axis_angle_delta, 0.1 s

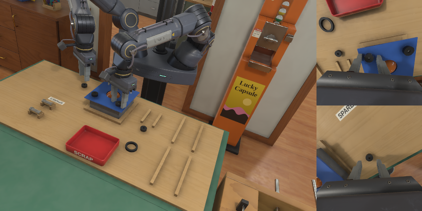R 438 -259 74, 0 0 -100, -66 -75 0, 40. L 582 -60 94, -1 0 -100, -47 -88 0, 40. Base. Camera 1283 116 634, -81 -3 -59, -17 97 18

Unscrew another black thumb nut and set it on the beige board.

right position: 0.0 0.0 0.0
left position: 0.1 0.0 -0.3; rotation: -0.31 -0.91 0.26 0.1
